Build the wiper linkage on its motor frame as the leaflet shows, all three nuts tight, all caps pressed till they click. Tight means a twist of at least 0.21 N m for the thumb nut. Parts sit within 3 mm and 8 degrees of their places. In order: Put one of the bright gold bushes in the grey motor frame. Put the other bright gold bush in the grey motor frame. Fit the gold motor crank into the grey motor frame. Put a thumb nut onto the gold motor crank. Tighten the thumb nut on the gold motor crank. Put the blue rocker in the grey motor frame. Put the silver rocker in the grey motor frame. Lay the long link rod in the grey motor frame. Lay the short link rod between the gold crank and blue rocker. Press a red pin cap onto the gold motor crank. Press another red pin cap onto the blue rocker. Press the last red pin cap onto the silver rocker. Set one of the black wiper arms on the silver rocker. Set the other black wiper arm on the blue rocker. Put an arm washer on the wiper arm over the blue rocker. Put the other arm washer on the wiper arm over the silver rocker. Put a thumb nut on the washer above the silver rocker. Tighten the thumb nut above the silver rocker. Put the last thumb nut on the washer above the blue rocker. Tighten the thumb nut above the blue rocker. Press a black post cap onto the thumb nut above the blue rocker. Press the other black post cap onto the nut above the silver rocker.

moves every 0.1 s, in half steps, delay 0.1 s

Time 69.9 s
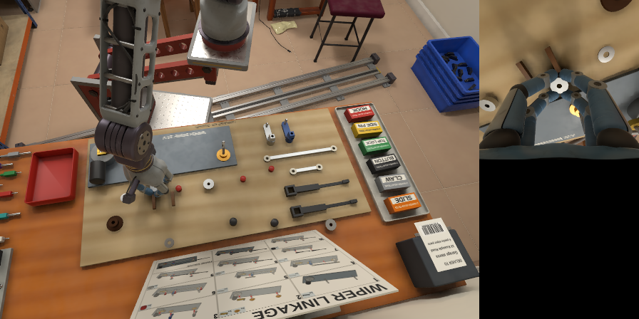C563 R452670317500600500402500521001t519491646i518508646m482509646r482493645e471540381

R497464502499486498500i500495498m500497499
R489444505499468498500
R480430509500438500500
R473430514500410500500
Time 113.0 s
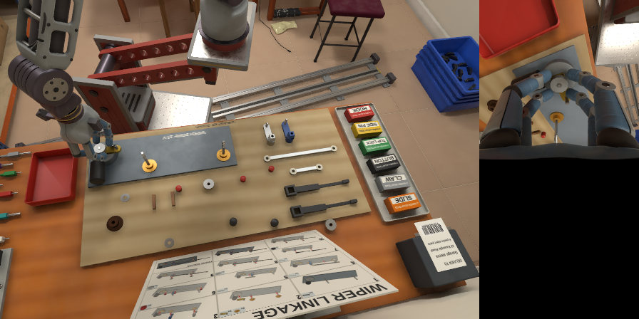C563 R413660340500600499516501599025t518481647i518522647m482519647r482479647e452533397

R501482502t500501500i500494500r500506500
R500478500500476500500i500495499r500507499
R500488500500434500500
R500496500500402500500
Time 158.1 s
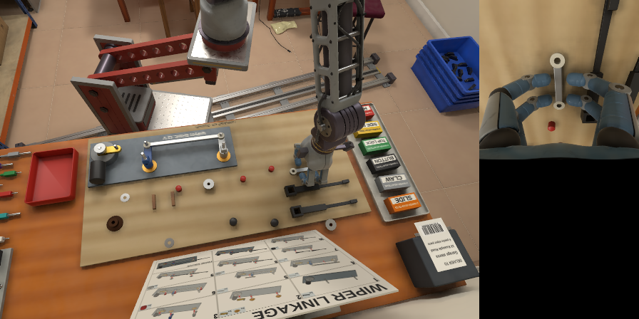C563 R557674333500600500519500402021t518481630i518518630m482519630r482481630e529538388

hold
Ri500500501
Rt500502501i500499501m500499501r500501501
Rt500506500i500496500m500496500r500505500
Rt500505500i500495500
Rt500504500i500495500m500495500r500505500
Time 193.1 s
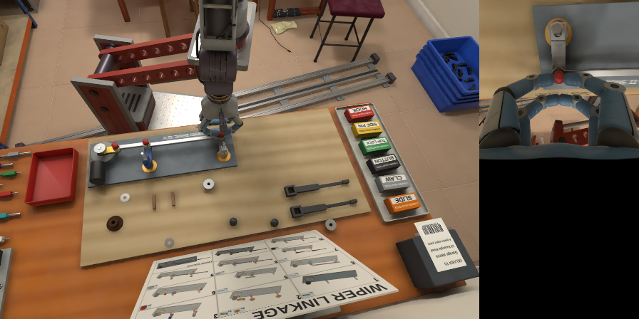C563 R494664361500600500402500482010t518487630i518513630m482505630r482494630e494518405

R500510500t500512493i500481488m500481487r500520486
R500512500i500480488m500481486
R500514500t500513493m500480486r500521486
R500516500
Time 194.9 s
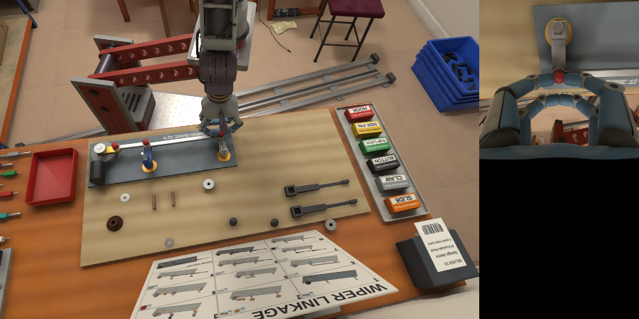C563 R494664361500600500402500482010t519488630i518513630m482505630r482495631e494518406

Rt500499500i500501500m500501500r500499500
R502498499
R507468495500496500500t500499500i500501500m500500499r500500499
R516442489500488500500m500500499r500500499
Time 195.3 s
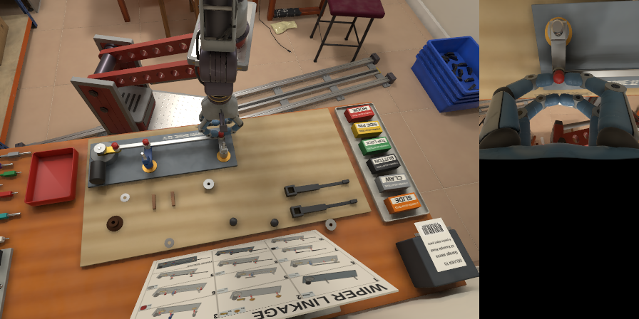C563 R494664361500600500402500482014t518486631i518515631m482507631r482493632e494518405

R546434468500466500500t500496499i500504499m500505499r500496499
R580452447500442500500t500493500i500507500m500511500r500489500
R601478432500428500500t500492500i500508500m500513500r500487500
R608502427500422500500t500496500i500505500
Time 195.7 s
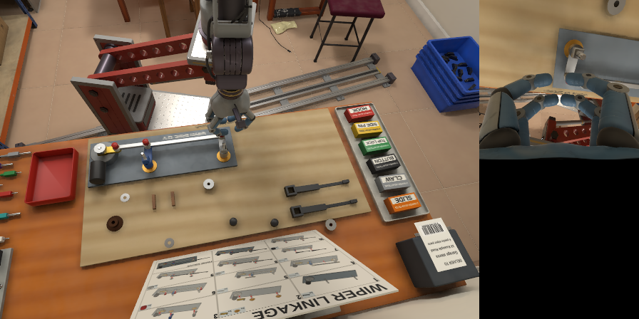C563 R503653354500600500408500460020t518482630i518518630m482511630r482490631e498515411

R609516426502422499500t500499500i500502500
R608520427502422499500t500501500i500499500
R608520427499422498500i500498500
R608520427499422498500
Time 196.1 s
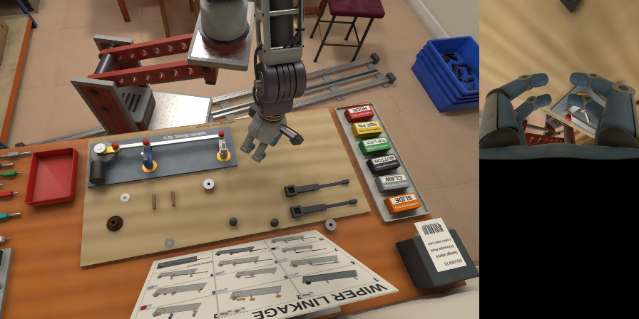C563 R525655339499600501444500417029t518478630i518523631m482521630r482480631e509522400

R608520427499422498500
R604520430499424498500
R586516442499436498500
R565512457500452500500
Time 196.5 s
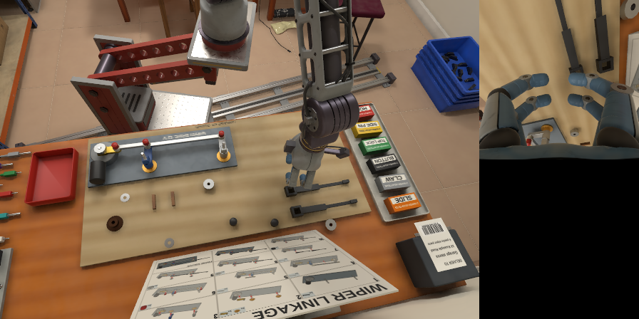C563 R548659324499600500497500400026t518479630i518521631m482521630r482480631e521533390

R534506476499474498500
R513502491499490498500
hold
hold
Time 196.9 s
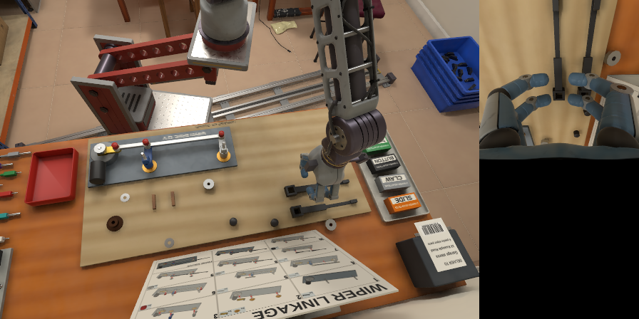C563 R556660318500600500519500402026t518479630i518521631m482521630r482480631e526539386

hold
hold
R496518501
R488538501
R488556501
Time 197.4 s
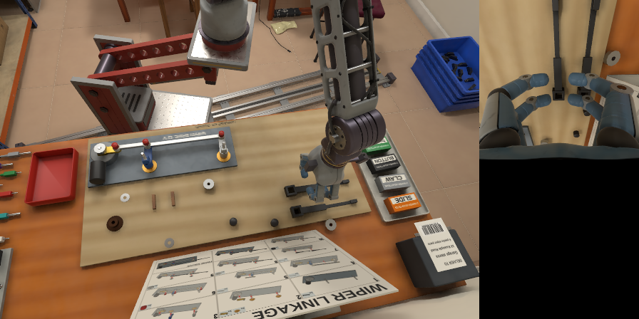C563 R556661318500600500519500402026t518479630i518521631m482521630r482480631e526539385

R490556500
R494550502
R497536500
R500520500
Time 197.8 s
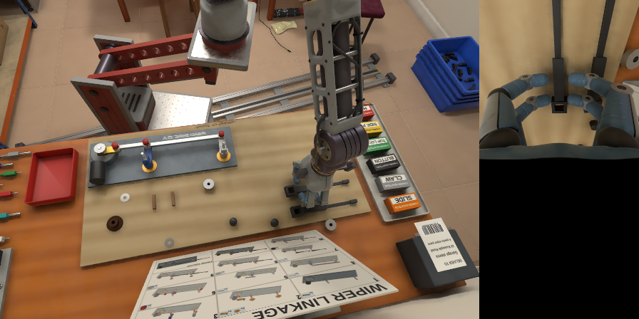C563 R554672318500600500519500402026t518479630i518521631m482521630r482480631e527544381

hold
Rr500499500
hold
Rt500502500i500499500m500499500r500501500
Rt500505500i500495500m500495500r500505500
hold
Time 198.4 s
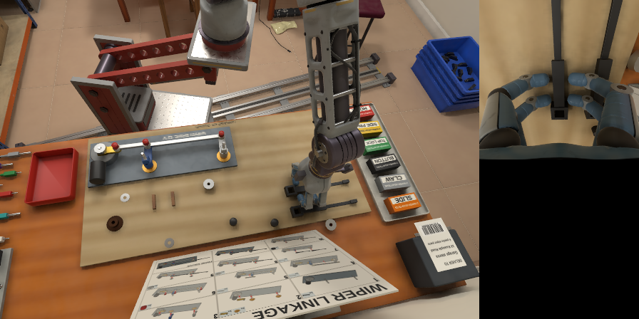C563 R554675318500600500519500402025t518480630i518521630m482520630r482480630e527545380

Rt500504500
Rt500503500i500495500m500495500r500505500
hold
Rt500503500i500496500m500495500r500505500
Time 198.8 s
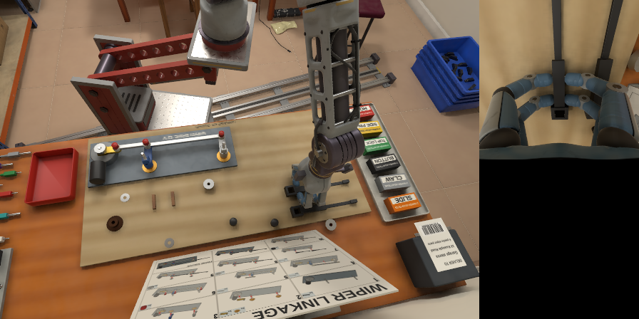C563 R554675318500600500519500402015t518485630i518515630m482515630r482485630e527545380

Rt500500499i500498499m500498499r500502499
Rt500503497i500493496m500493496r500507496
Rt500506496i500489493m500489493r500511493
R500500500r500512493
R500488500i500490495r500511494
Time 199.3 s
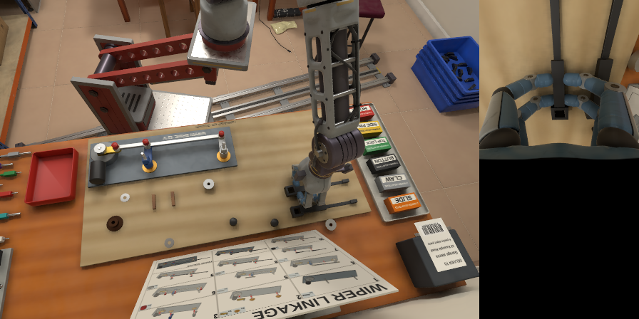C563 R554675318500600500519500402012t518485629i518513629m482513630r482486630e527545380

R494474502
R472458509
R443448520
R413444529
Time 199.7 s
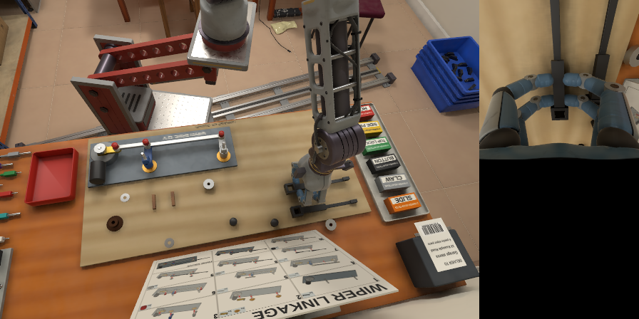C563 R552670319500600500519500402011t519486629i518513629m482513629r482486630e525542382

R393450538500502500500
R382454541
R380454542
R380456542
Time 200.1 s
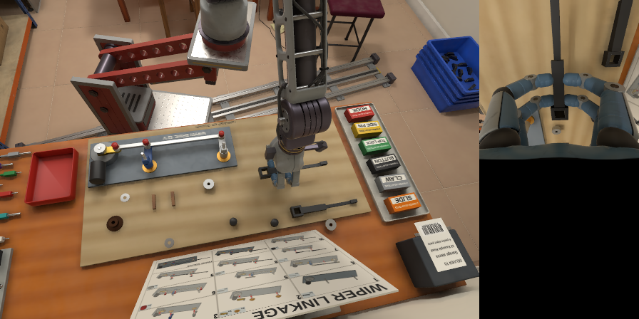C563 R531660326500600499518499402011t519486629i518513629m482513629r482486630e513530391

R385456541
R402464534
R428472526
R460486513
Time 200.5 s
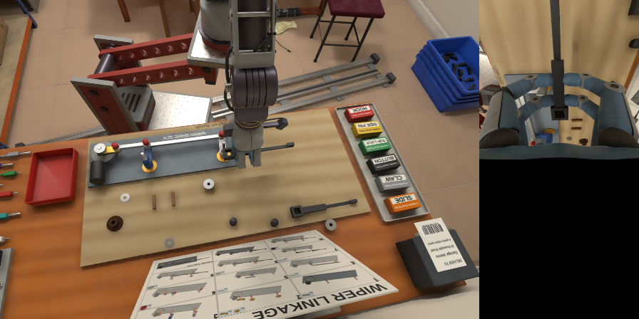C563 R508651335501600499518499402011t519486629i518513629m482513629r482486630e500521401

R486494505501502502500
hold
hold
R509502513
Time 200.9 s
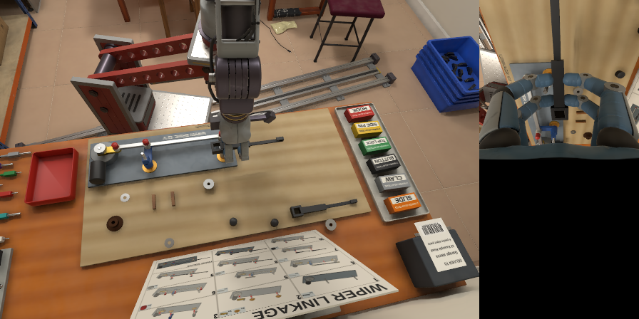C563 R503649337500600500518500402011t519486629i518513629m482513629r482486630e498519403

R518504529
R521506537
R517510532
R511514519
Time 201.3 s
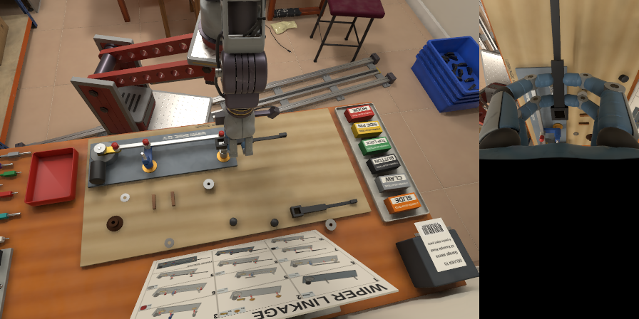C563 R506650341500600500518500402011t519486629i518513629m482513629r482486630e499518406

R506518508
R501522502502500499500
R500526500
R499530498
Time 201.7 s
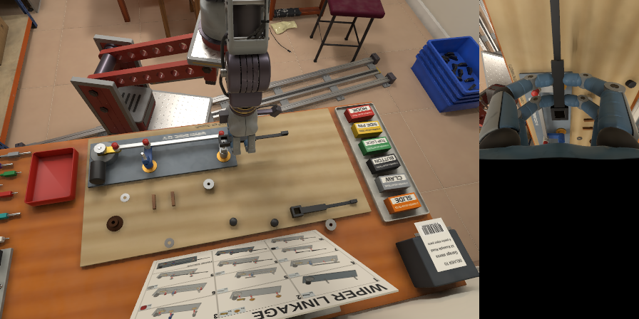C563 R507653344500600500518500402011t519486629i518513629m482513629r482486630e500518405

R500532500
R500530500
R501522502
R500512500
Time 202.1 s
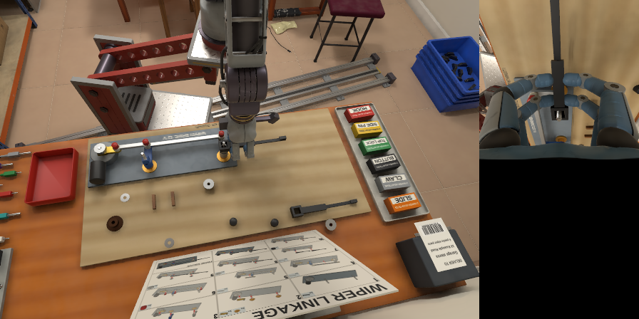C563 R507660344500600500517500402011t519486629i518513629m482513629r482486630e500521400

hold
hold
hold
R500510500500496500500
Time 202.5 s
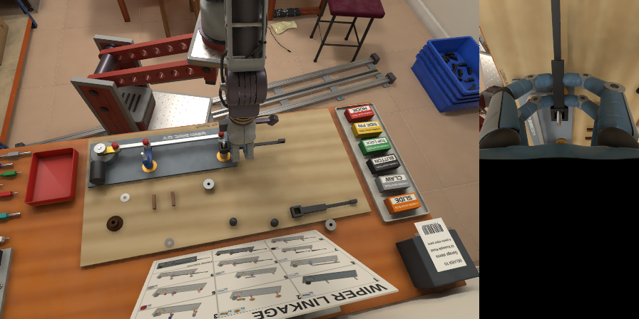C563 R507662344500600500517500402011t519486630i518513630m482513629r482486629e501522399

R500518503500494500500
R501514502
R500504500
hold
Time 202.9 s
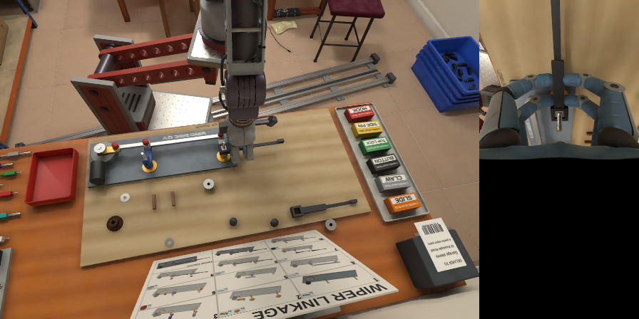C563 R507664344500600500520500402011t519486630i518513630m482513629r482486629e501523397

hold
Rt500504498i500492496m500493497r500509496
Rt500501499i500497499m500497499r500503499
Rt500499500i500501500m500501500r500500501
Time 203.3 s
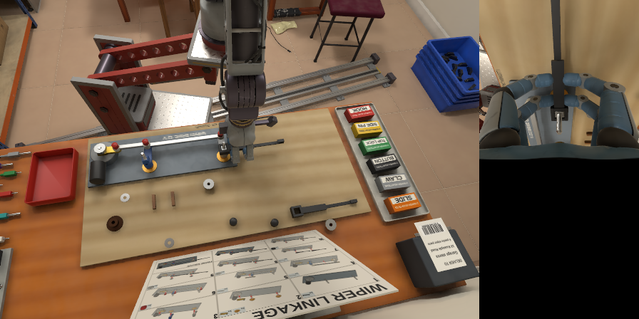C563 R507664344500600500520500402012t519486630i518513630m482513629r482486629e501523397

Rr500499500
Rt500499500i500501500
Rm500501500r500499500
Rt500497500i500503500m500503500r500497500
Rt500495500i500507500m500506500r500494500
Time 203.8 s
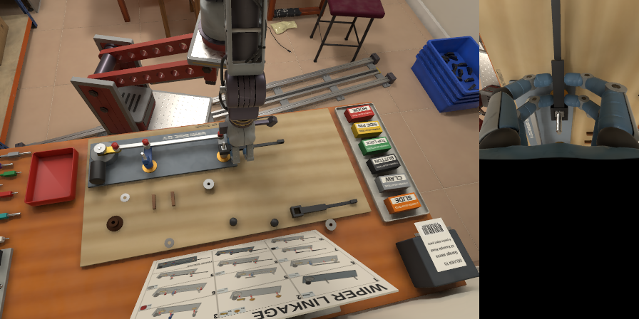C563 R507664344500600500520500402015t519484630i518515630m482515630r482484630e501523397

Ri500506500
Rm500503500r500497500
Rm500502501
hold
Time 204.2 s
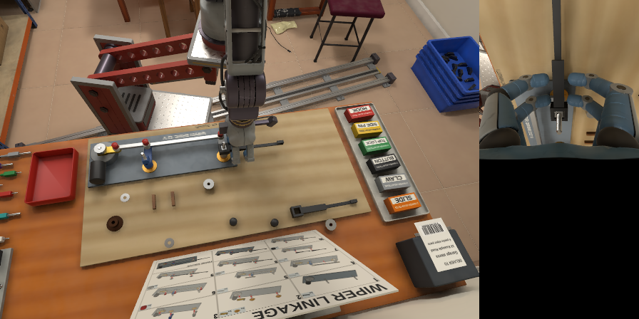C563 R507664344500600500520500402026t519479630i518521630m482520630r482479630e501523397

R502496499t500500501
R505474497
R516452489
R549458461
R582482433
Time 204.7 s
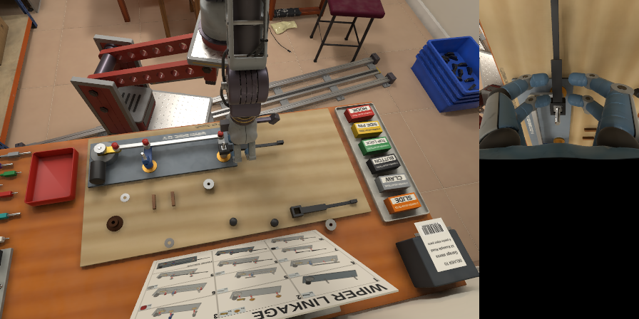C563 R508659343500600500520500402027t519479631i518521630m482521630r482479630e501521400

R601502417
R603508416
R604510415
R604510415499502498500
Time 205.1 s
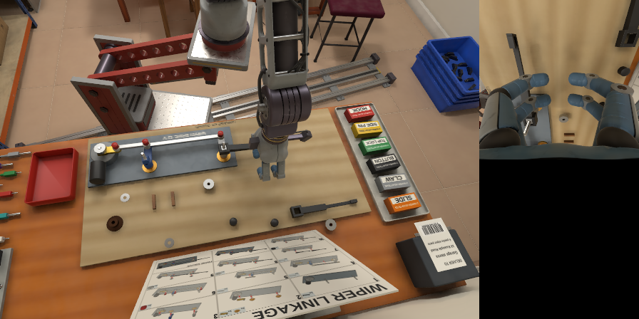C563 R527657328500600501520501402027t519479631i518521630m482521630r482479630e510528392

R603510416
R600510420
R584510432
R564508448
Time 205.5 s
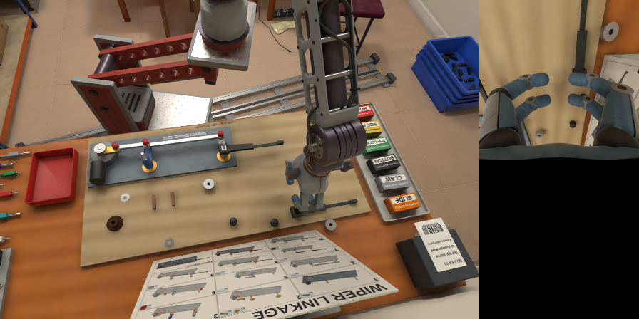C563 R549659310500600501519501402027t519479631i518521630m482521630r482479630e522541382

R534504472
hold
hold
hold
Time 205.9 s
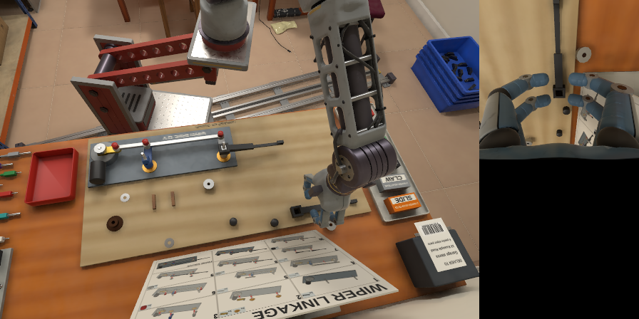C563 R557661303500600501519500402027t519479631i518521630m482521630r482479630e526548378

R500518500
R498536501
R498554501
R498556501
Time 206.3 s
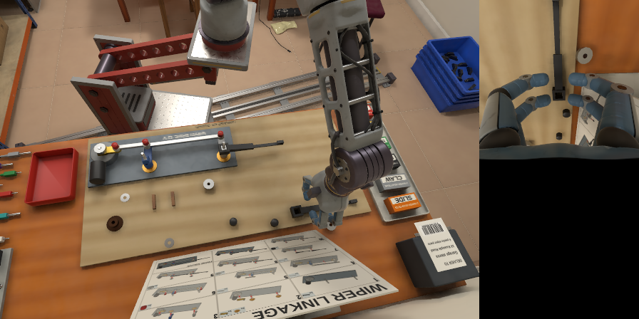C563 R557664303500600500519500402027t519479631i518521630m482521630r482479630e527549377

R501550502
R500534500
R500518500
hold
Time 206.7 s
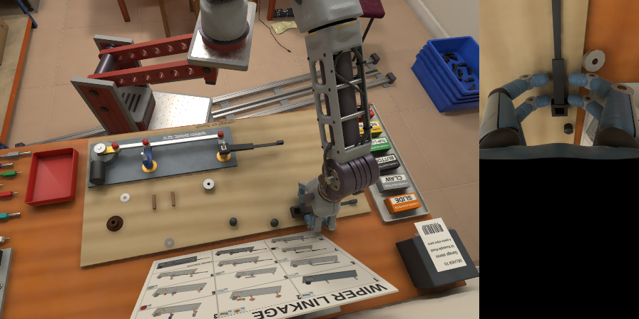C563 R557674304500600500519500402027t519479631i518521630m482521630r482479630e528554374

hold
hold
Rt500504499i500497500m500497500r500503500
Rt500505499i500495500m500495500r500504500
Rt500505500r500504501
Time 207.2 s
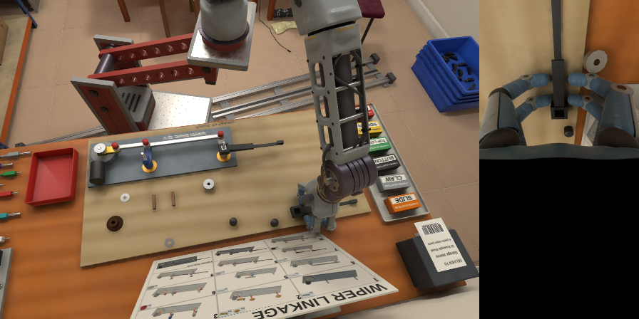C563 R557675304500600500519500402024t519481631i518520630m482520630r482480630e528555373

Ri500495500m500495500r500504500
Rt500502500i500495500m500495500r500505500
Rt500502500i500495500m500495500r500505500
Rt500501500i500498500m500499500r500502500
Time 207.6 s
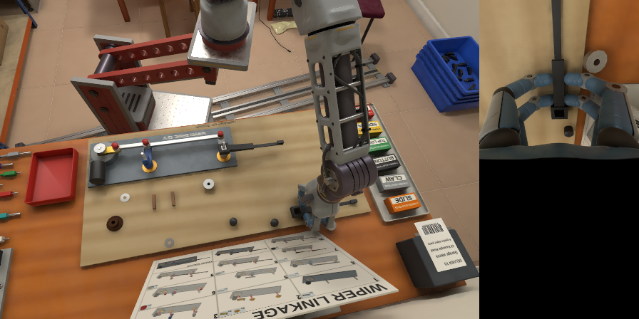C563 R557675304500600500519500402014t519484631i518515631m482515631r482485631e528555373

R500502500t500501499i500496498m500496498r500504498
Rt500504497i500492495m500491495r500509495
Rt500507496i500488493m500488493r500512493
R500494500t500506496
R500484500i500490495
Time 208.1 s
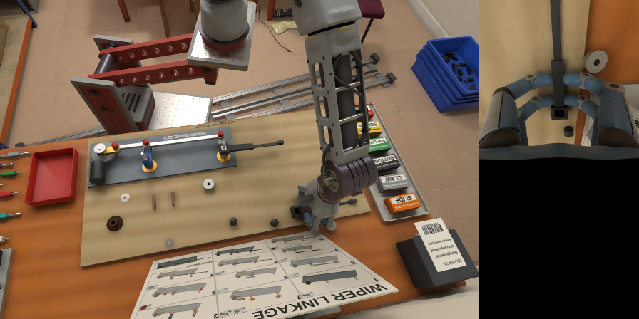C563 R557675304500600500519500402012t519485630i518513630m482513630r482486630e528555373

R485470503
R461458507
R428454516
R398464522
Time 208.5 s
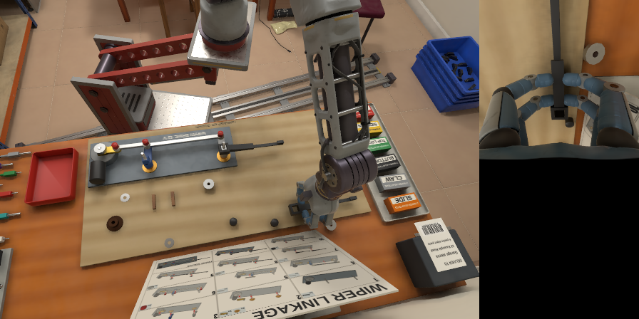C563 R554669304500600500519500402011t519486629i518513630m482513630r482486630e525550375

R379472526
R373476528501500502500
R374476529
R374478529501502502500
